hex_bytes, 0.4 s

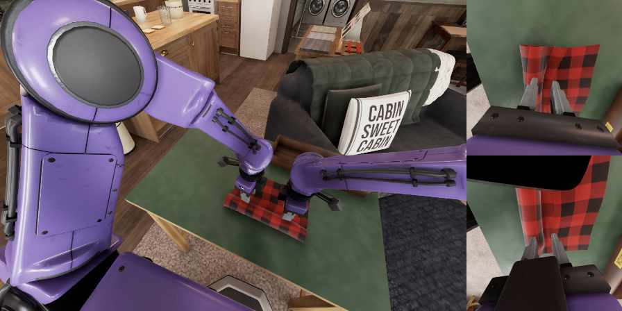R 171 526 231, 0 100 0, 30 0 95, 30. L 51 526 289, 0 100 0, 56 0 83, 28. Base. Camera 591, 0 75 66, 100 0 0

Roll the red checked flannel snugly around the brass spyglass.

8406B18107FB7FD4729907C46B28197FB803BA8999800800800
